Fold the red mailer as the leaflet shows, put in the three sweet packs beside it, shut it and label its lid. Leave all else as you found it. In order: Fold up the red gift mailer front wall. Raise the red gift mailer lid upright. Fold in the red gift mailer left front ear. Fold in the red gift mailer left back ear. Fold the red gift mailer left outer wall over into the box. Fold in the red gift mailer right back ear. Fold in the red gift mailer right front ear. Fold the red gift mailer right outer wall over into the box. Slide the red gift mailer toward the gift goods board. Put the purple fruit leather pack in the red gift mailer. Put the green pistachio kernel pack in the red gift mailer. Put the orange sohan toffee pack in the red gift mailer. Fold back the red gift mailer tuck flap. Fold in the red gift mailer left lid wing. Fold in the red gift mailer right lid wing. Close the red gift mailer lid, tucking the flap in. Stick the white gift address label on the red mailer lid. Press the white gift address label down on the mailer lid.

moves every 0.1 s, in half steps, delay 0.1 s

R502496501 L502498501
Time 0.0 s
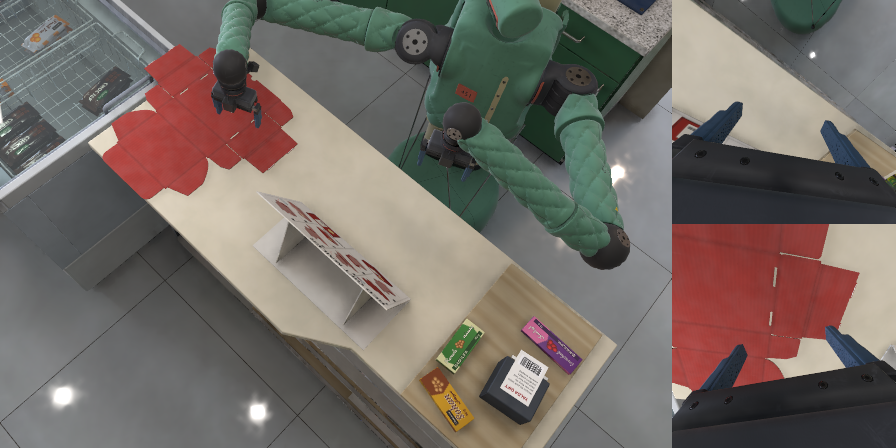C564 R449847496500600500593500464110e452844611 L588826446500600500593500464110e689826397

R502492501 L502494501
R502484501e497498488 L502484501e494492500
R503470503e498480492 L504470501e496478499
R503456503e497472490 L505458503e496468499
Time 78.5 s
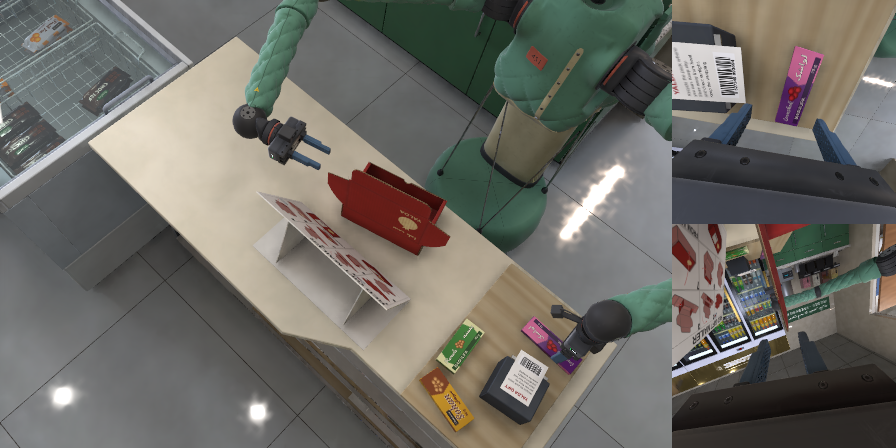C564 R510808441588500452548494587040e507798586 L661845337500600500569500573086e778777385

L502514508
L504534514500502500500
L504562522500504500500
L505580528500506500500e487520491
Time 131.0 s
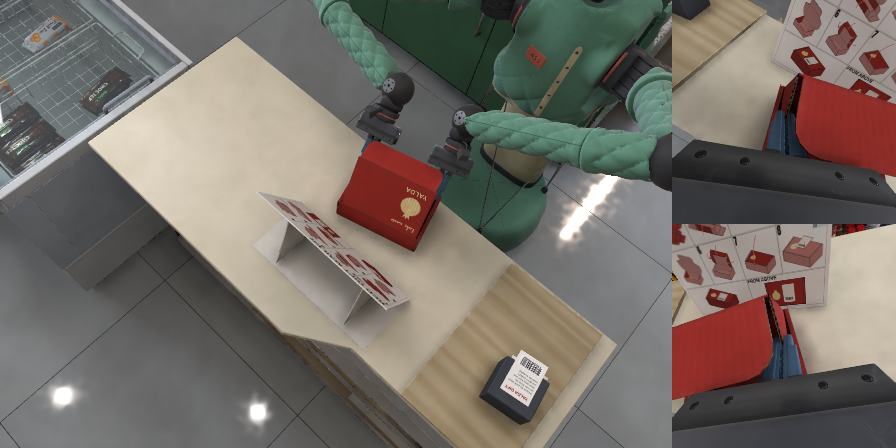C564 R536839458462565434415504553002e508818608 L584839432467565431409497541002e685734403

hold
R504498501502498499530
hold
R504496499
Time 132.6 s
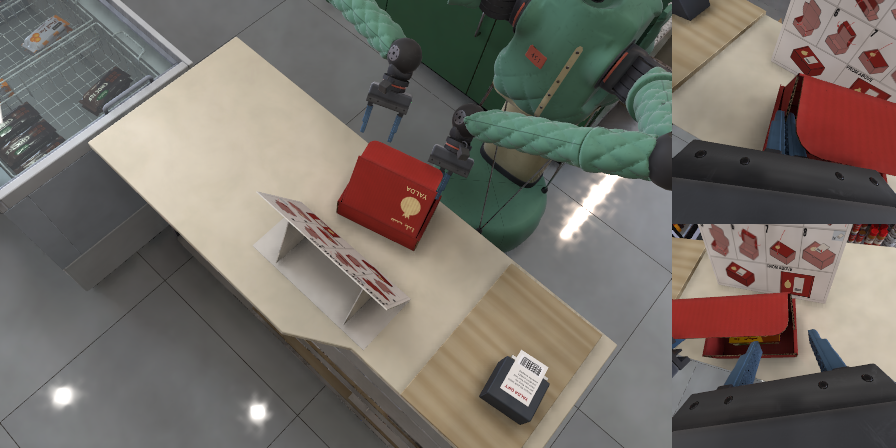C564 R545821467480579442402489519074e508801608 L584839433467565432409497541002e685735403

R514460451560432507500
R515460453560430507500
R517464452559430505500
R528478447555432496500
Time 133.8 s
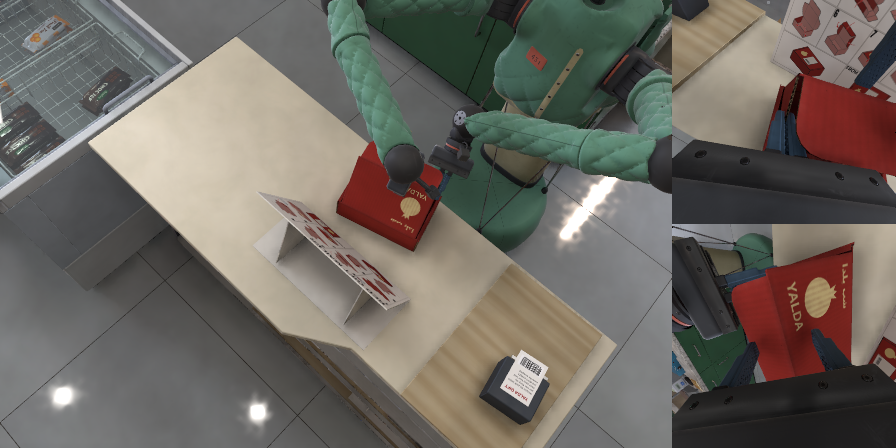C564 R565826439520590538458543420074e521771541 L584839432467565431409497541002e684734404

R503506505
hold
hold
hold
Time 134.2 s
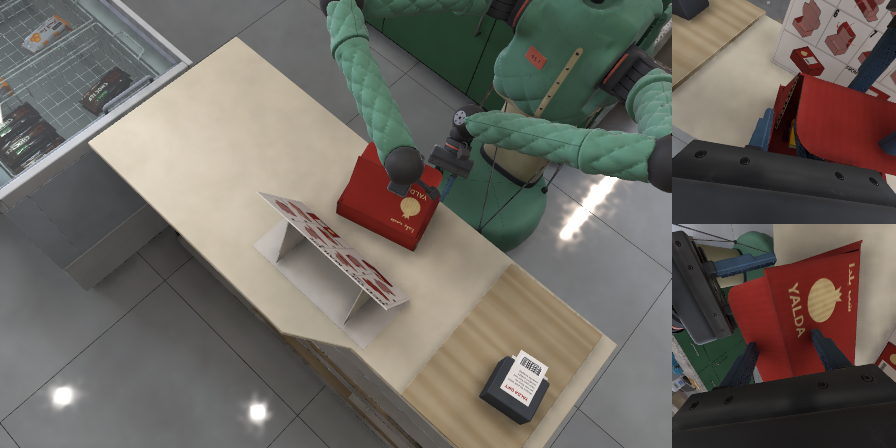C564 R565827440520591537458542420074e521772541 L584839433466565432409496541032e684734403

hold
L508490508499502498500
L518476522499506496500e506488507
L536468526497508497500e520478507
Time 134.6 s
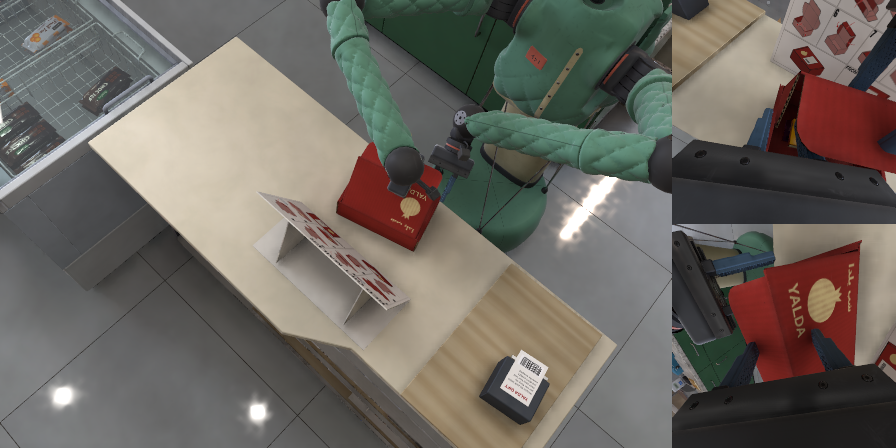C564 R565827440520591537458542420074e521772541 L585839433466565432409497542032e685734404

L556470518497510495500
L566488491501510498468
L566512460511508503500e597532446
L545530441525510508500e616546439
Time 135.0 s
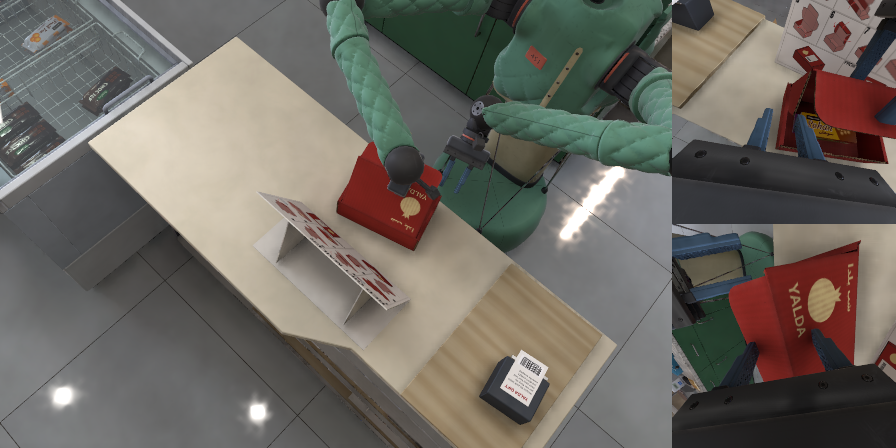C564 R565827440520591537458542420074e521772541 L597834435463566435413499549031e701731400

L510534444541516514500e627566434
L485532452553522519500e631590433
L477530452559524522500e630608435
L473528453564526523500e613610448
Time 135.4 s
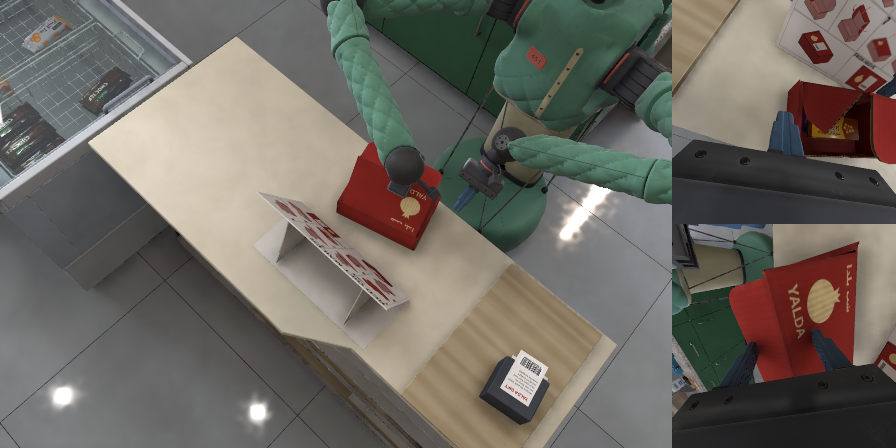C564 R565827440520591537458542420074e521772541 L598842423448577464421473555000e729747387

L469528454565528527500e591600462
L473520461554522523500e560600468
L477512469544518518500e539610469
L481508474539516517500e524612473
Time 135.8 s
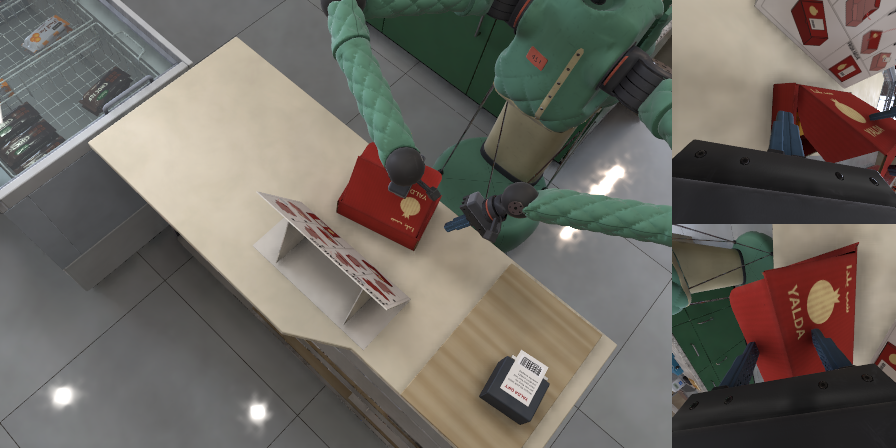C564 R565827439520591537458542420074e521772542 L592848413433574507437439548000e746769379

L481510474538514517500
L479510474537514515500e509612479
L468516473537516515500e485618481
L458518472537516515500e469620483
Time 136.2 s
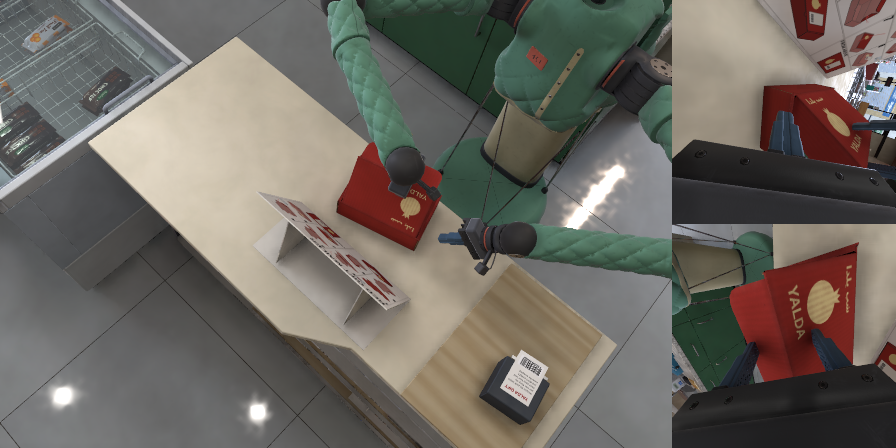C564 R565827439520591537458542420074e521772542 L589850407428562531448423536000e750785376

L444524477532514512500e443604486
L425530491519508510500e413576490
L414532510
L419530531
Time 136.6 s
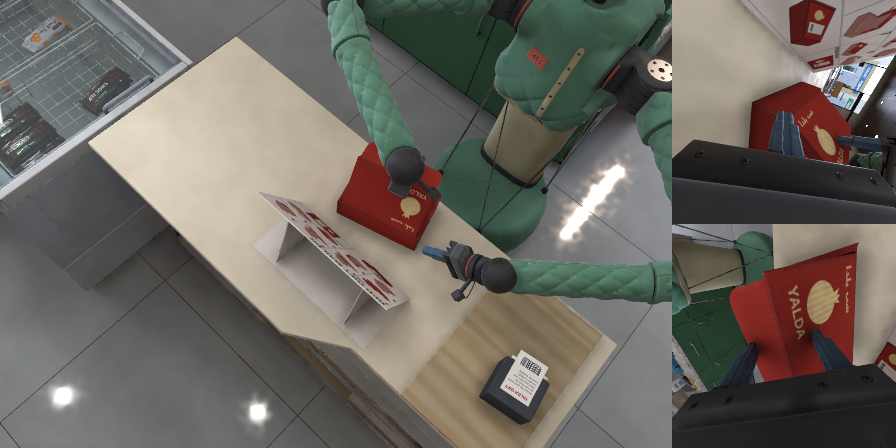C564 R565827439520591537458542420074e521772542 L574857402427547550458412522000e736805373

L435522544
L456516545
L471510539
L487504530
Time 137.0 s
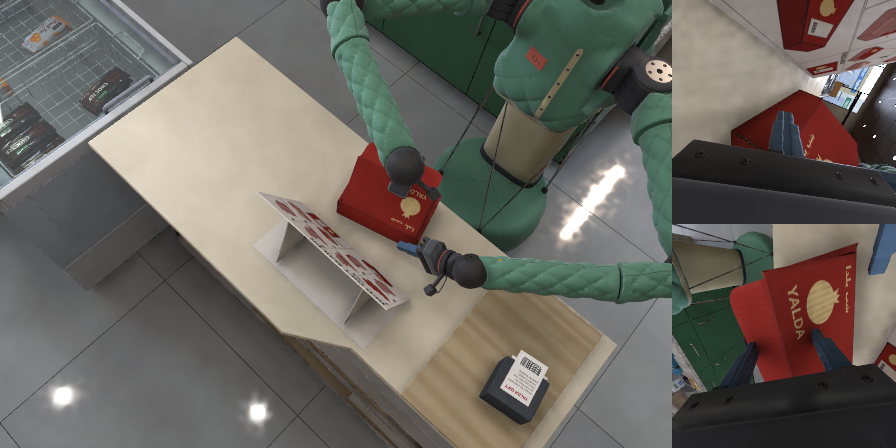C564 R565827439520591537458542420074e521772542 L562862410427547550459412522000e724806373

L499500519
hold
hold
hold
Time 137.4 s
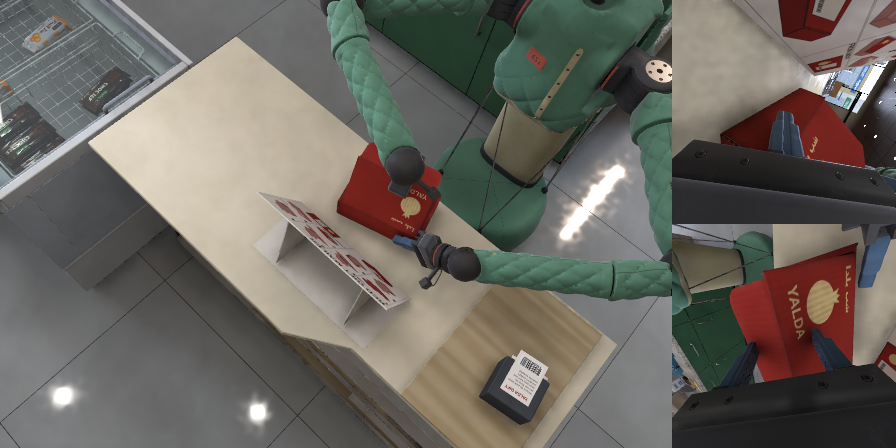C564 R565827439520591537458542420074e521772542 L561863413427547550459412522000e723806374

hold
hold
L497498505
hold
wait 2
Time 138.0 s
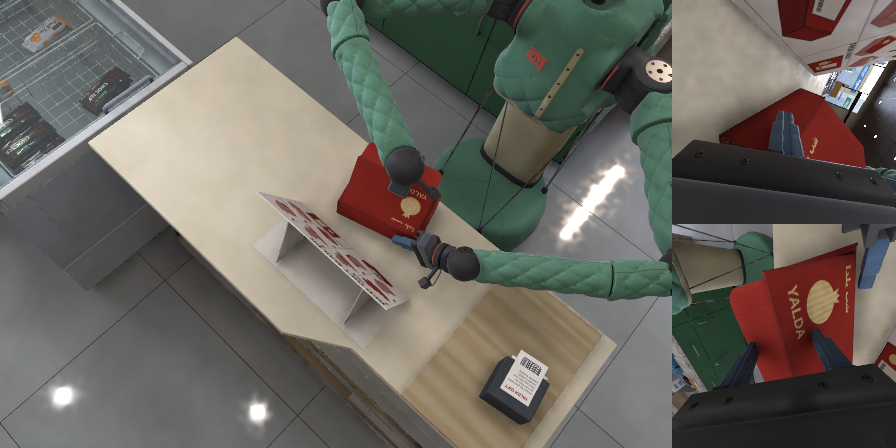C564 R565827439520591537458542420074e521772542 L560863413427547550459412522000e723806374

R502502508495500503500
R505508511487500507500 L499496504
R508514516480500509500
R509520518472500513496
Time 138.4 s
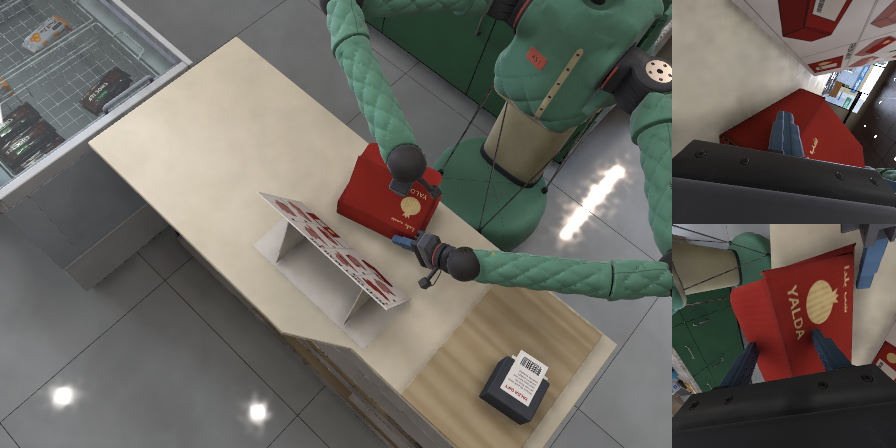C564 R566829440517593531456536417074e519771546 L560863413427547550459412522000e723806374

R507522519467500517500
R506524517466500519491e485500545
R505522513464500520500
R505522511461500518495
